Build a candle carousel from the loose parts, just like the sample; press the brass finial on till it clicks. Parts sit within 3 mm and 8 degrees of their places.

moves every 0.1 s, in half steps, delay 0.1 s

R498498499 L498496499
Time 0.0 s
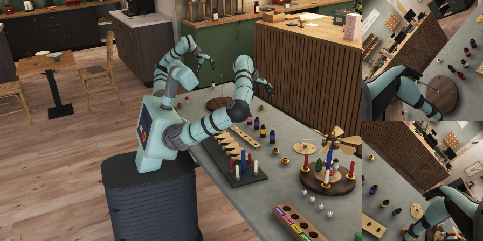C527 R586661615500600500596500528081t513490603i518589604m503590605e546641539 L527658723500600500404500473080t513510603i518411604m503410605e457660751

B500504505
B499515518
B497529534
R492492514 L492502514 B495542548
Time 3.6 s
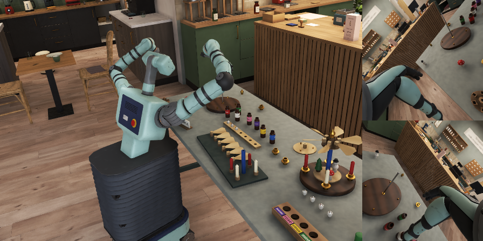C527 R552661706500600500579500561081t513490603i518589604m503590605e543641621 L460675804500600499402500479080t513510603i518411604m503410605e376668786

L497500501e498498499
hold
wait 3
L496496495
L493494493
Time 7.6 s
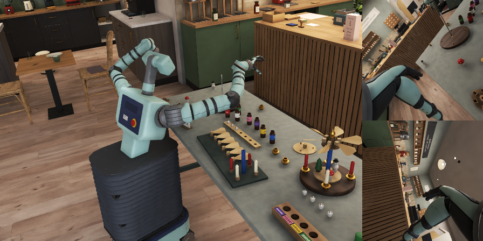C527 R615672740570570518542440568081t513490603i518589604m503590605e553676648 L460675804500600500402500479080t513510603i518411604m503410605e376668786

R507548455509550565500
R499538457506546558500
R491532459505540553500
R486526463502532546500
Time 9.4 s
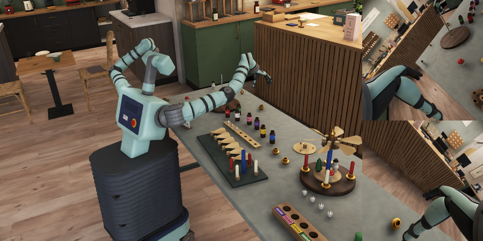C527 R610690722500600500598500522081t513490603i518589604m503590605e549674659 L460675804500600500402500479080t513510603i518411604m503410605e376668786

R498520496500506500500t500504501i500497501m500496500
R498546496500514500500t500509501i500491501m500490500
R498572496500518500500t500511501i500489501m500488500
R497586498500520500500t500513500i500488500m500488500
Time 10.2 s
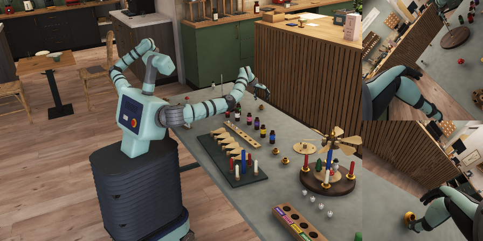C527 R609713722500600500600500502041t513513605i518566606m503566605e549686658 L460675804500600500402500479080t513510603i518411604m503410605e376669786

Rt500504500i500495500m500495500
Rt500499500i500499500m500499500
Rt501511498i500491498m500495499
Rt500501500i500498500m500499500
Rt500509498i500493499m500496499
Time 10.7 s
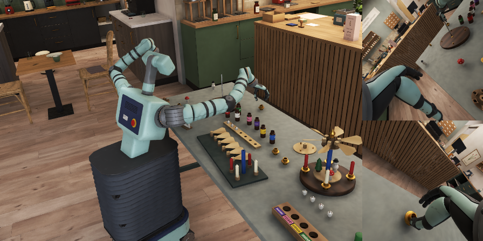C527 R609713722500600500600500502031t513518604i518561605m504562605e549686658 L460675804500600500402500479080t513510603i518411604m503410605e376668786

Rt499497501i500503501m500501501
R498498496t499501500i500499500m500498500
R499508490m500500501
R501518484t500506499i500495499m500497499
R502530482t500501500i500499500m500499500
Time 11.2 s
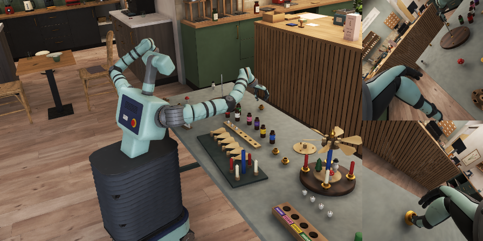C527 R609714722500600500600500502029t512519604i518560605m504561605e550688656 L460675804500600500402500479080t513510603i518411604m503410605e376668786

R501534484502500501500t501505499i500497499m500498499
R499532487t500498501i500501501m500499501
R497522493t500503500i500499500m500499500
R498510496t501507498i500496499m500498499
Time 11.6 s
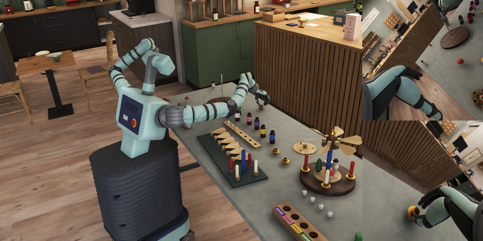C527 R610722719500600500600500502024t513522604i518558605m504559605e551692653 L460675804500600500402500479080t513510603i518411604m503410605e376668786

Rt500499500i500501500m500500499
Rm500501501
Rm500499501
Rm500496501
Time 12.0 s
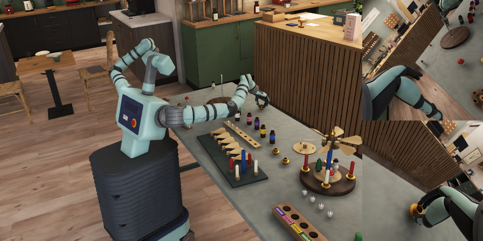C527 R610723719500600500600500502024t513522604i518558605m504559605e551693653 L460675804500600500402500479080t513510603i518411604m503410605e376668786

Rm500495500
Rm500495499
Rm500494499
Rm500495500
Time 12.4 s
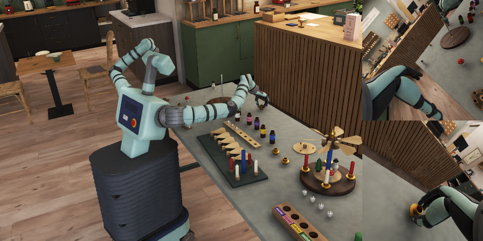C527 R610723719500600500600500502023t513521604i518558605m504553605e551693653 L460675804500600500402500479080t513510603i518411604m503410605e376668786

Rm500496500
Rm500496500
Rm500495500
Rm500495500
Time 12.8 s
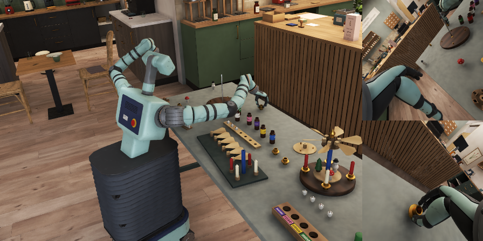C527 R610723719500600500600500502020t513520604i518558605m504548605e551693653 L460675804500600500402500479080t513510603i518411604m503410605e376668786

Rt500502500i500499500m500500499
Rt501507499i500497499m500500499
Ri500496499m500500499
Rt500506499
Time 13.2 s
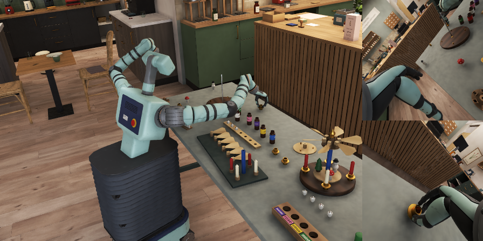C527 R610723719500600500600500502016t513523604i518557605m504546605e551693653 L460675804500600500402500479080t513510603i518411604m503410605e376668786

Ri500498500
Ri500498500m500499500
Ri500497500
R498496496t501503500m500499500
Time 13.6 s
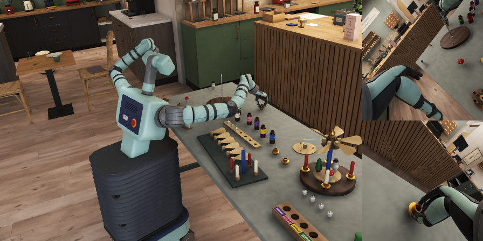C527 R610723719500600500600500502012t513526604i518555605m504546604e551693653 L460675804500600500402500479080t513510603i518411604m503410605e376668786

R496484495m500498500
R494468491500498500500t501504499i500497499e504484498
R483446478500494500500t501505499i500496499m500498500e510480476
R471428463500492500500m500498500e513480461
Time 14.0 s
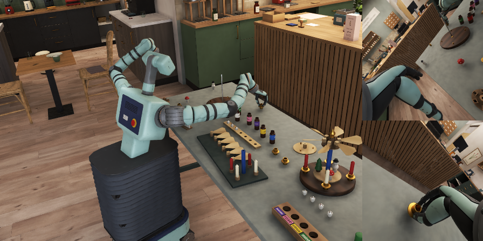C527 R609718718500600500600500503011t513526604i518555605m504544605e552690650 L460675804500600500402500479080t513510603i518411604m503410605e376669786

R456420461500490500500t500506498i499495499m500498499e512480458
R444420465499488502500t501507498i499494499m500498499e510476461
R430428475499486502500t501509498i499493498m500498499
R420436485499486502500t501509497i500491497
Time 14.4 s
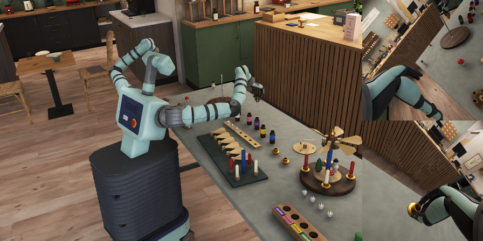C527 R599702711500600500599500512009t513527604i517555605m504542604e555685640 L460675804500600500402500479080t513510603i518411604m503410605e376669786

R411450496501488503500t501510497
R405460504501488503500
R403474515499488502500t502511497i499490498m500498500
R402484524499488502500
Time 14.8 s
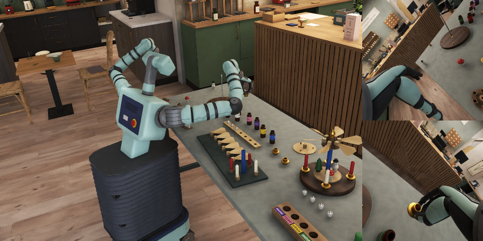C527 R579693711501600500598499521007t512528604i518554605m504541604e555679637 L460675804500600500402500479080t513510603i518411604m503410605e376669786

R402494533499488502500i499490497m500498499
R403502538499488502500i500488496m500498499
R407510543501486503500e490494546
R414516547501486503500e488504556
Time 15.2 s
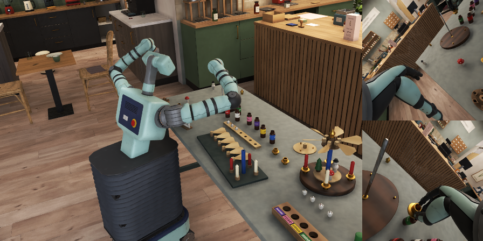C527 R558693719501600500595500530006t513528604i518554605m504538603e553673644 L460675804500600500402500479080t513510603i518411604m503410605e376668786

R419522553502488501500e485508561
R423526558502488501500e482516567
R430530562500486500500e477526571
R440536566500486500500e472538572
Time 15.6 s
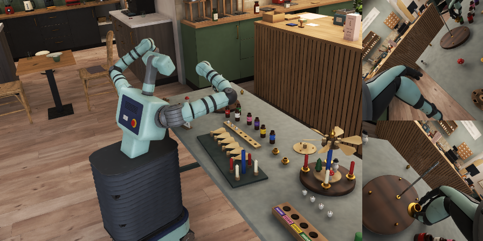C527 R541699731500600500592500540005t512528604i518554605m504538603e549675658 L460675804500600500402500479080t513510603i518411604m503410605e376669786

R451540571502488501500e468548570
R465542570502488501500e464556565
R484538563502490501500e467556553
R499528551503492499500t503512496
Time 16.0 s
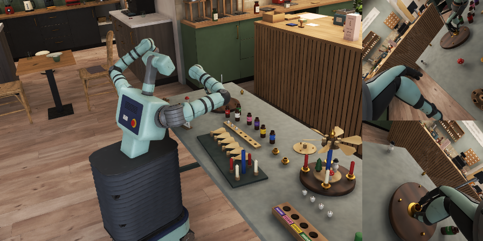C527 R531709749500600499587501549005t512528604i518554605m504538603e541685672 L460675804500600500402500479080t513510603i518411604m503410605e376668786

R507520535501494498500
R510512522501496498500
R506504509
R502498501502498501500
